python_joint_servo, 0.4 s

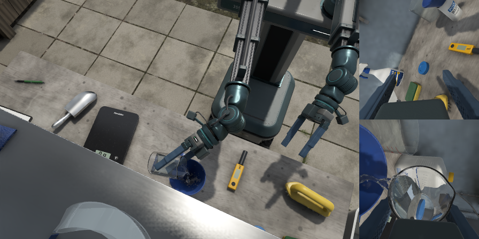R joints -11 140 140 -64 -48 -15, 906 -170 215, 78 -53 -33, 24 -23 94, 72. L joints 5 12 12 35 -30 -94, 686 158 196, 89 -21 -41, -46 -48 -75, 80. Torso joints 705. Camera 1057 -19 1003, -36 -20 -91, -42 91 -4
right.servo_j([-0.187, 0.140, 0.140, -1.115, -0.840, -0.266])
right.gripper.move(0.072)
left.servo_j([0.089, 0.012, 0.012, 0.616, -0.525, -1.646])
left.gripper.move(0.080)
torso.move(0.705)

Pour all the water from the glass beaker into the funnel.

right.servo_j([-0.195, 0.141, 0.141, -1.130, -0.860, -0.328])
right.gripper.move(0.062)
left.servo_j([0.090, 0.012, 0.012, 0.617, -0.524, -1.647])
